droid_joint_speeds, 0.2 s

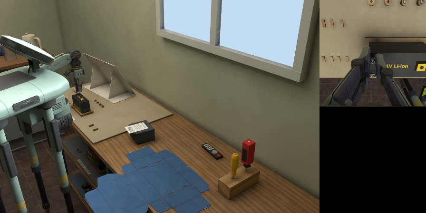R joints -92 108 72 100 -111 -104 3, 593 291 135, 0 0 -100, -28 -96 0, 8. Torso joints 562. Base. Camera -576 -1372 980, 69 57 -45, 62 -78 -3

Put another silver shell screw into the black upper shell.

[-0.01, -0.04, 0.03, 0.05, 0.04, 0.03, -0.02, 0.96, 0.000, 0.000, 0.000, 0.00]
